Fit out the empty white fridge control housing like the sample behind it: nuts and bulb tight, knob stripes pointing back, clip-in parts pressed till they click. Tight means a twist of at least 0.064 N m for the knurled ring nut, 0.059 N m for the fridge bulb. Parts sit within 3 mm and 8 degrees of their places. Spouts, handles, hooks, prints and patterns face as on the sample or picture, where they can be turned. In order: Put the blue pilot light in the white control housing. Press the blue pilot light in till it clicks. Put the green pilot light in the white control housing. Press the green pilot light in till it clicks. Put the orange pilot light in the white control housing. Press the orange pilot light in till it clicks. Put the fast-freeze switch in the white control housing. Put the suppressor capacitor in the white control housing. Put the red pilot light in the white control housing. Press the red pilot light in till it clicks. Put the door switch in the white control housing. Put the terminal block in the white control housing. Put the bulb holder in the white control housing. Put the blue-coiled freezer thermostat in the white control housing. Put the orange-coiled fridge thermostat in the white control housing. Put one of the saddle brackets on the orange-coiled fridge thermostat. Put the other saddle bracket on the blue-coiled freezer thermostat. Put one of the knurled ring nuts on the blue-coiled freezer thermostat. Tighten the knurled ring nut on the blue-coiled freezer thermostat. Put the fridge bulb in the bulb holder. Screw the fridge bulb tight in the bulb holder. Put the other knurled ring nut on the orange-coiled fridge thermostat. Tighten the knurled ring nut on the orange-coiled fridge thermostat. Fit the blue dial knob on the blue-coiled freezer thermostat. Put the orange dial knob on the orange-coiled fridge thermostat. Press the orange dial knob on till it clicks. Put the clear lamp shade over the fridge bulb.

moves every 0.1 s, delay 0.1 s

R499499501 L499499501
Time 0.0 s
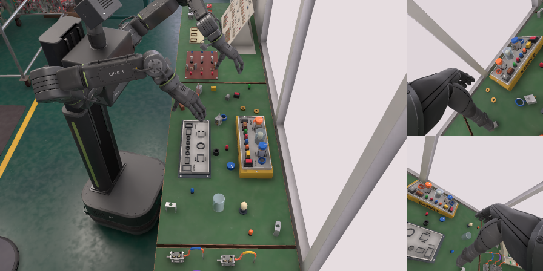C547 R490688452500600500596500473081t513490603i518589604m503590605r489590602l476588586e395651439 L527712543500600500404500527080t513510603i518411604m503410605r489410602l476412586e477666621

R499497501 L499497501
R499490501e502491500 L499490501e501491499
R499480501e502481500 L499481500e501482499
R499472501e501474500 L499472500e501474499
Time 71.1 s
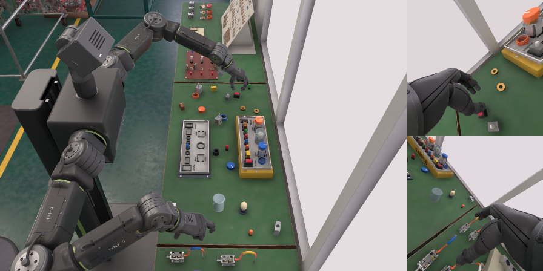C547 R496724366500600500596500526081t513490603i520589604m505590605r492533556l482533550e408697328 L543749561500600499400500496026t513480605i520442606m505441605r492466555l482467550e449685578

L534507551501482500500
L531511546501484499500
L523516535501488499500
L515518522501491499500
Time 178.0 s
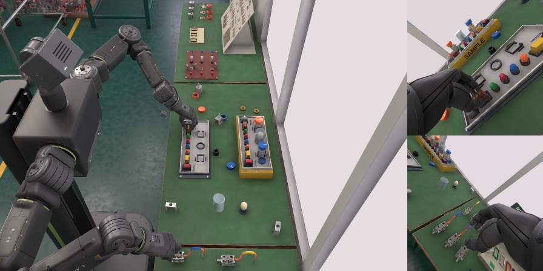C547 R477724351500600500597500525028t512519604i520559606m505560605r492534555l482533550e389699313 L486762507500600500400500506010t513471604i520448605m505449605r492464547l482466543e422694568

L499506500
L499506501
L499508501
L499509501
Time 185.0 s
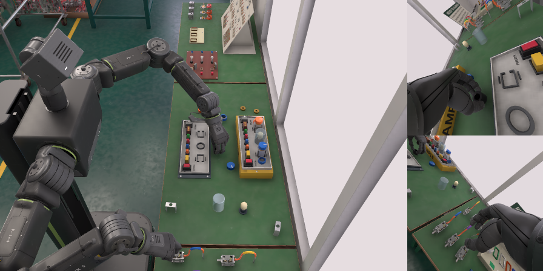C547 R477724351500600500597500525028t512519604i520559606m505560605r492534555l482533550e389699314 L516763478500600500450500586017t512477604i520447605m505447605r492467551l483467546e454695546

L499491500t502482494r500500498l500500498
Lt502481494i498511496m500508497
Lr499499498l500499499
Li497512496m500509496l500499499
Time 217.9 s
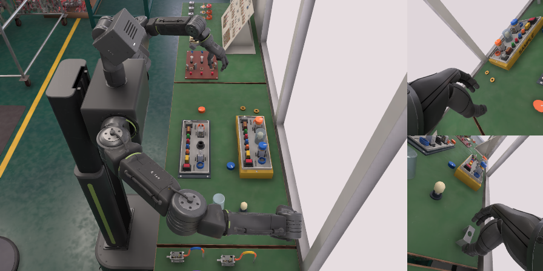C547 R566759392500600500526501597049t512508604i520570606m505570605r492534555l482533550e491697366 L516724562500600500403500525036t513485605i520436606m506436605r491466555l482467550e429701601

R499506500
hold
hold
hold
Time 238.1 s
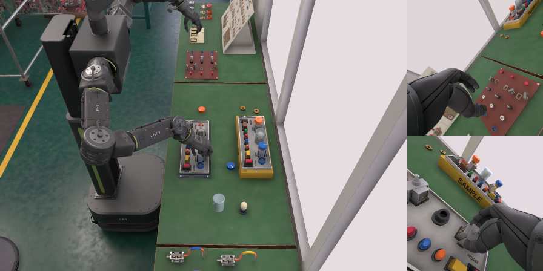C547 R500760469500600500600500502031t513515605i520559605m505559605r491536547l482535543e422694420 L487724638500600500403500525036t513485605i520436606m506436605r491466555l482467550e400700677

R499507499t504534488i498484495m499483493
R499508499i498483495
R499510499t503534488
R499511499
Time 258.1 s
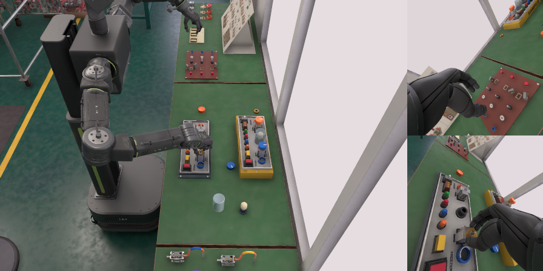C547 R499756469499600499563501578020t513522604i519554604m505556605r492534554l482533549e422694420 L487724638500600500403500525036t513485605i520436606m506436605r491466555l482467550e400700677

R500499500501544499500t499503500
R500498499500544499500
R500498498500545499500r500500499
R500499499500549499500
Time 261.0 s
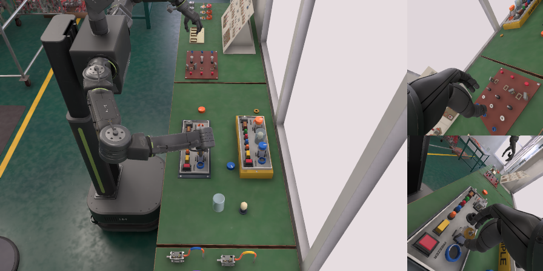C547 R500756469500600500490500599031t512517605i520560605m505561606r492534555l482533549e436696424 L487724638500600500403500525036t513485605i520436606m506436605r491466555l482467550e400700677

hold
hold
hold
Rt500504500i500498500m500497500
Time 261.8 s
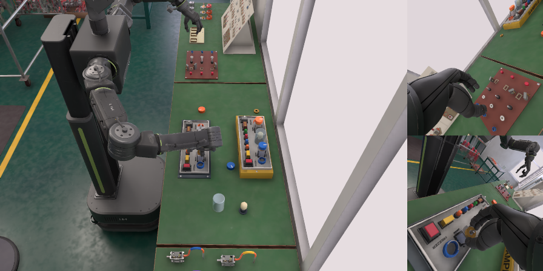C547 R500756469500600500472500596022t512522605i520557605m505556606r492534555l482533550e441695426 L487724638500600500403500525036t513485605i520436606m506436605r491466555l482467550e400700677

R499498501500546500500m500499499
R499498501500557500500i500495500m500500499
R499498501501559499500t501508499i499500500m500497499
R499498501501555499500m500496499r500500498l500500499
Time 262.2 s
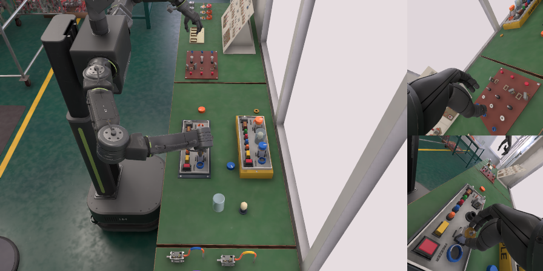C547 R500756469499600499517501599021t512520605i520553605m505554605r492534555l482533550e431695422 L487724638500600500403500525036t513485605i520436606m506436605r491466555l482467550e400700677

R500498501501551499500t501507499i499500499l500500498
R500499500501547499500t500505499i500498499r500500497
R500499500501545499500l501501498
R499499500501544499500
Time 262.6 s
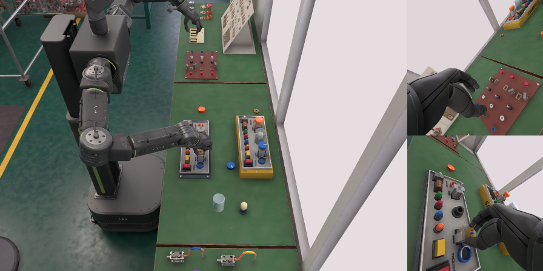C547 R500756469499600499573501568019t512522605i520554605m505554606r492534553l482533548e420694419 L487724638500600500403500525036t513485605i520436606m506436605r491466555l482467550e400700677

R500498500501544499500
R500498500500546499500
R500499499500549499500
R499500500500555499500e531501506
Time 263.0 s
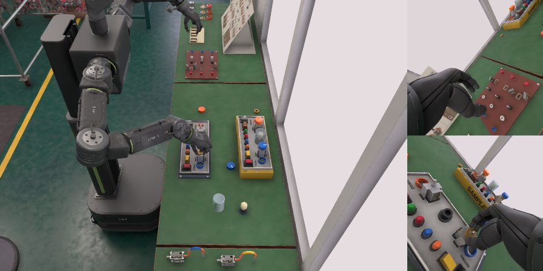C547 R500756469499600500598501520019t512522605i520553605m505554606r492534552l482534547e419694419 L487724638500600500403500525036t513485605i520436606m506436605r491466555l482467550e400700677

R499500500500557499500
R499500500499542499500
hold
R498500499499507500500
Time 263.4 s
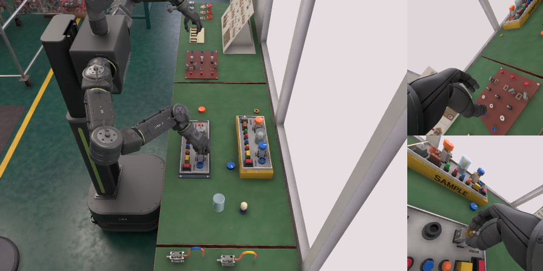C547 R500756469500600501591500459019t511522605i520553605m505554606r492534552l482534547e429695422 L487724638500600500403500525036t513485605i520436606m506436605r491466555l482467550e400700677

hold
hold
R499500500
Rt501504499i500499500
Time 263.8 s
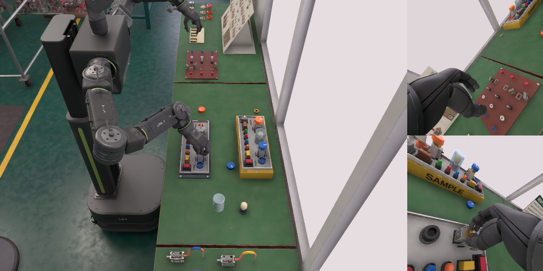C547 R499756469501600500588499453019t512522605i520553605m505554606r492534552l482534547e431695422 L487724638500600500403500525036t513485605i520436606m506436605r491466555l482467550e400700677

Rt500501500i500499500m500499500
R499500500500499500500t500499500i500501500m500501500
Rt500499500
R499499500500495500500t500498500i500502500m500502500
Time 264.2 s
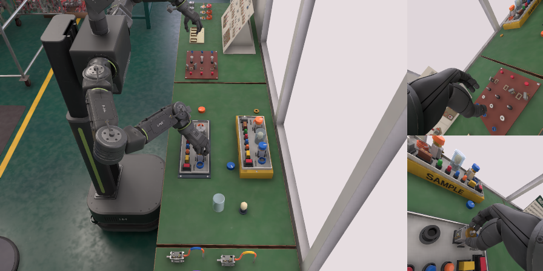C547 R500756469500600500589499454021t512521605i520554605m505555606r492534552l482534547e431695422 L487724638500600500403500525036t513485605i520436606m506436605r491466555l482467550e400700677

R500498500500476501500t500497500i500503500m500503500
R500497499500455501500t500495500i500505500m500506500r500500501
R500497498500441500500t501497499r500500502l500500501
R501497498501437499500i500503500
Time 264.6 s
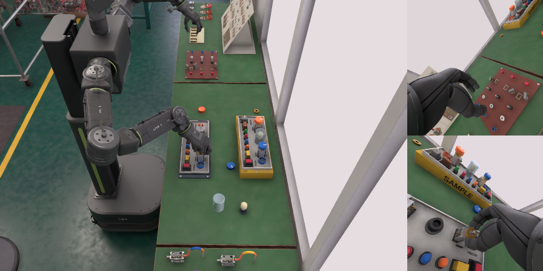C547 R500756469498600499599502486028t511518605i520558605m505559606r492534553l482534547e426695421 L487724638500600500403500525036t513485605i520436606m506436605r491466555l482467550e400700677

R502497499501438499500m500501499r500500502l500500501
R502497500501440499500t500501500l500500501
R501497502501439499500i500501500l500500501
R500498503502437499500r500500501
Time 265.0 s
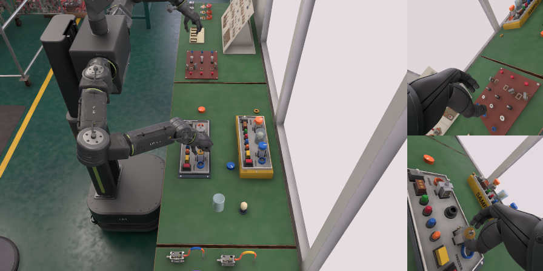C547 R500756469498600498581502558031t512517604i520560605m505561605r492534555l482534548e419694419 L487724638500600500403500525036t513485605i520436606m506436605r491466555l482467550e400700677

R499498502502435499500
R498499501502434499500l500499501e541501511
R498501500501433500500
R498502499501436500500
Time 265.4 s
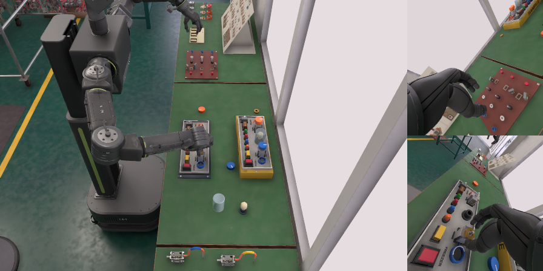C547 R500756469500600500515501599030t512518604i520561605m505561605r492534555l482533549e429695422 L487724638500600500403500525036t513485605i520436606m506436605r491466555l482467550e400700677

R498502499501455500500
R499500499500477500500
hold
hold
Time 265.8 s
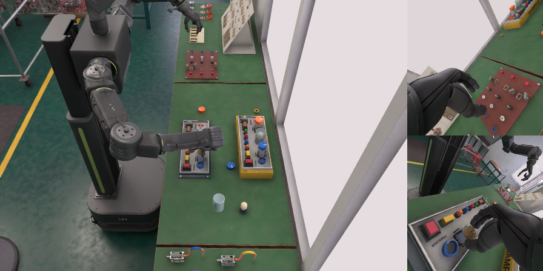C547 R500756469500600501466499594030t512518604i520561605m505561605r492534556l482533550e441696427 L487724638500600500403500525036t513485605i520436606m506436605r491466555l482467550e400700677

hold
R499500500t500502500i500498500m500498500
R499500500500501500500t500504500i500496500m500496500
R499500500500503500500i500496500m500496500
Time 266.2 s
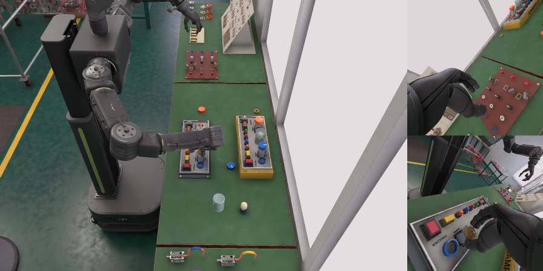C547 R500756469500600500466500594029t512519604i520560605m505560605r492534556l482533550e442696427 L487724638500600500403500525036t513485605i520436606m506436605r491466555l482467550e400700677

R498500500500508500500t500504500i500495500m500496500
R499499500500527500500t500504500i500495500m500496500
R499499500500547500500t500499500i500495500m500496500e467494485
R499498501500559500500i500499500m500496500
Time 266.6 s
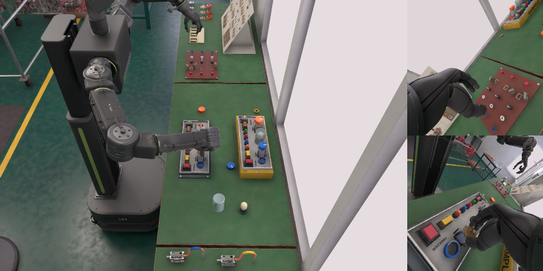C547 R500756469500600500485500599020t512522604i521555605m505555605r492534556l482533550e439696426 L487724638500600500403500525036t513485605i520436606m506436605r491466555l482467550e400700677

R498498501501561499500t501501500i499499500m500501500
R499498501501557499500t501505499i499498499m500500499r500500499l500500499
R500498501501553499500r500500498l500500498
R501498501501549499500
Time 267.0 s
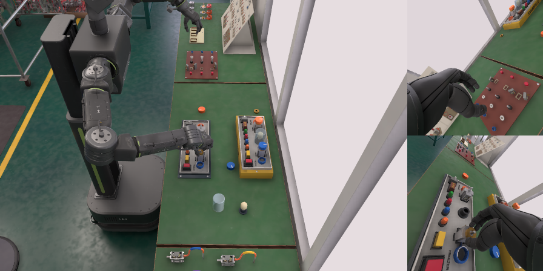C547 R500756469499600499554501584020t512521604i520554605m505555605r492534555l482533549e425694420 L487724638500600500403500525036t513485605i520436606m506436605r491466555l482467550e400700677

R500498500501547499500r500500498
R500498500501545499500m500499500r500500498l501501499
R500498500501545499500
R500498499500546499500
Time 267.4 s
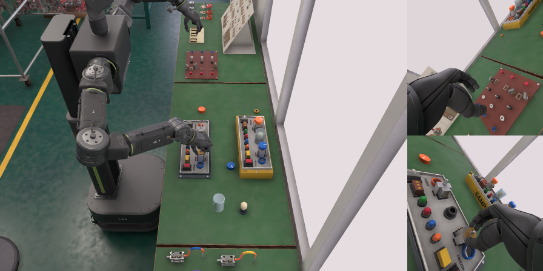C547 R500756469499600500591501541020t512522604i520554605m505555605r492534553l482533548e418694419 L487724638500600500403500525036t513485605i520436606m506436605r491466555l482467550e400700677

R500498499500549499500
R500500500500555499500
R499501500500558499500e540501509
R499500500499543499500
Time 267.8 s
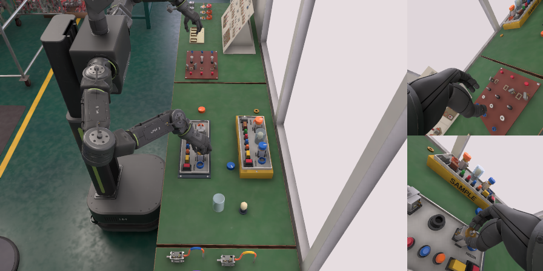C547 R500756469499600501598501480020t512522604i520554605m505555605r492534552l482534547e423695420 L487724638500600500403500525036t513485605i520436606m506436605r491466555l482467550e400700677

R499500499499523499500
hold
hold
hold
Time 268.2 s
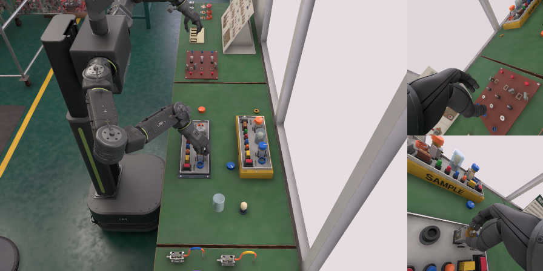C547 R500756469501600500588499453020t512522604i520554605m505555605r492534552l482534547e431695422 L487724638500600500403500525036t513485605i520436606m506436605r491466555l482467550e400700677

R499500500500499501500t500502500
Rt500501500i500499500
R499499500500498500500t500499500i500501500m500501500
R499499499500495500500t500499500i500502500m500502500
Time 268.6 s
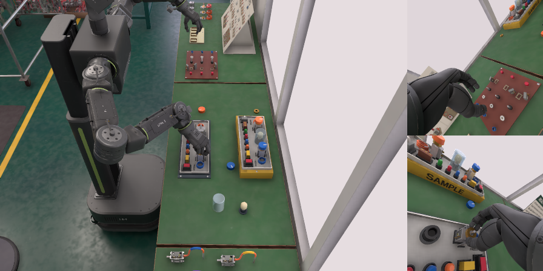C547 R500756469500600500589500453020t512522604i520554605m505555605r492534552l482534547e431695422 L487724638500600500403500525036t513485605i520436606m506436605r491466555l482467550e400700677

R499498499500476500500t500498500i500502500m500503500
R500498499500455500500t500497500i500503500m500503500
R501497499500441500500i500504500m500503500r500500501l500500501
R501497499500437499500i500504500m500503500r500500502
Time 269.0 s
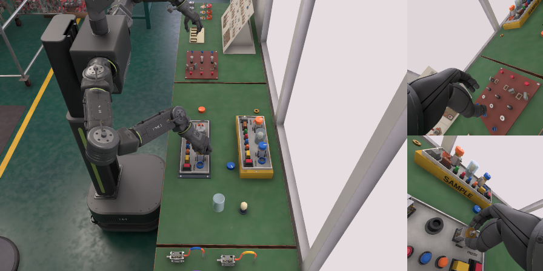C547 R500756469499600500599501486025t512519604i520557605m505558605r492534552l482534547e425694421 L487724638500600500403500525036t513485605i520436606m506436605r491466555l482467550e400700677

R502496500501438499500t501499500
R502497500501439498500r500500502l500500501
R501498501501439499500
R500498502502438499500
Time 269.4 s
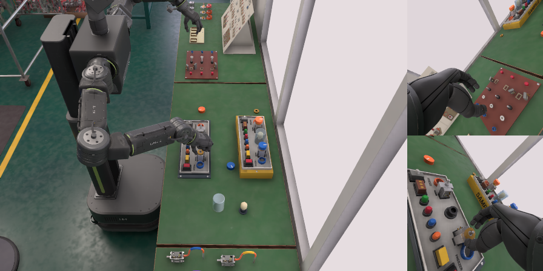C547 R500756469498600499581502559029t512518604i520560605m506561605r492534554l482534549e419694419 L487724638500600500403500525036t513485605i520436606m506436605r491466555l482467550e400700677

R499498502502436499500l500499501
R498499501502433499500e542499511
R498501500501432500500
R498502499501436500500
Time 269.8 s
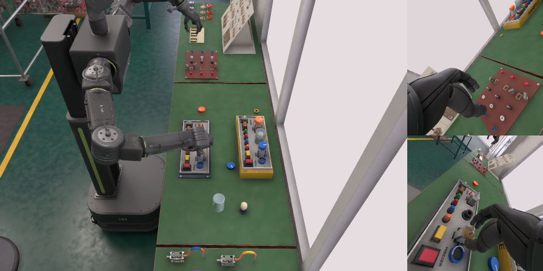C547 R500756469500600500515500599030t513518604i520560605m506561605r492534555l482533550e429694422 L487724638500600500403500525036t513485605i520436606m506436605r491466555l482467550e400700677

R498501499500456500500
R498500499500478500500
hold
hold
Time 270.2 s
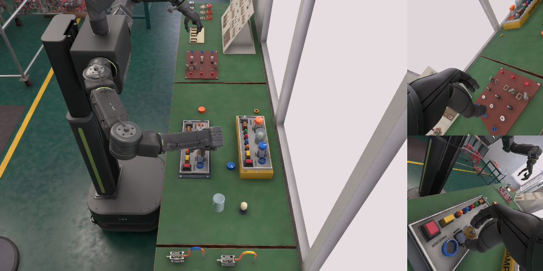C547 R500756469500600501467500594030t513518604i520560605m506561605r492534555l482533550e442695427 L487724638500600500403500525036t513485605i520436606m506436605r491466555l482467550e400700677

R499500500
hold
hold
R500500500
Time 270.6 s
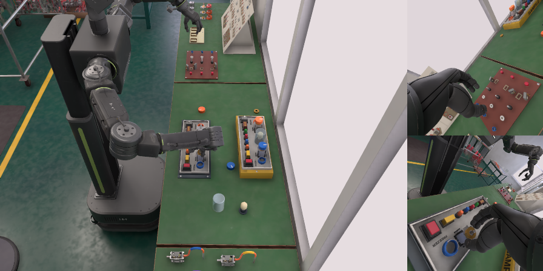C547 R500756469500600500466500594030t513518604i520560605m506561605r492534555l482533550e442695427 L487724638500600500403500525036t513485605i520436606m506436605r491466555l482467550e400700677

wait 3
Rt500504500i500495500m500496500
R499499500500501500500
R499499500500502500500t500504500i500495500m500496500
R499499500500508500500t500504500i500495500m500496500
